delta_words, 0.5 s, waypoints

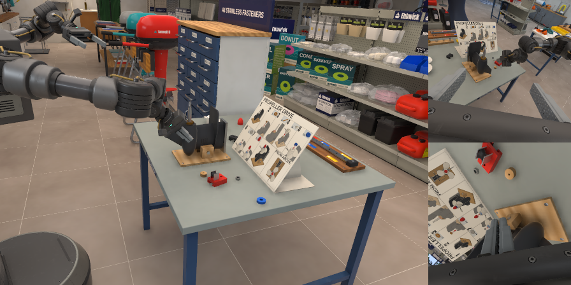R -74 522 1181, 65 72 24, -75 66 4, 2. L -502 207 1403, 85 36 -38, -39 -6 -92, 110. Base. Camera 676, 2 41 91, 100 -6 0

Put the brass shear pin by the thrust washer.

R left 38 up 26 away 35 tipaway 38 cw 35 tipleft 19 close 2 L right 0
